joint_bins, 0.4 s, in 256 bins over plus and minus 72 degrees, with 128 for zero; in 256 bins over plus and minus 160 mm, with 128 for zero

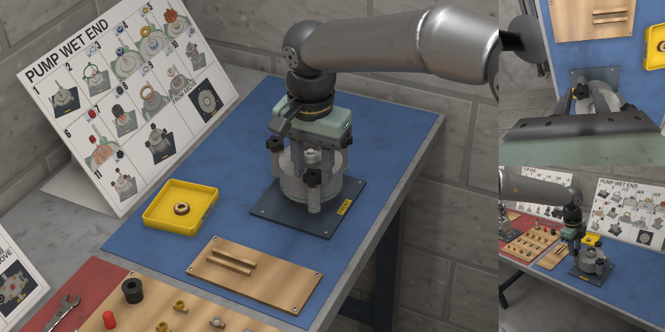R joints 31 14 9 100 -2 66 -112, 473 -187 982, 0 0 -100, 100 0 0, 37. Torso joints 405. Camera 71 607 1714, 43 -65 -62, -87 -49 -8

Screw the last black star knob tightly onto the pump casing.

128 128 128 128 128 128 129 1 128
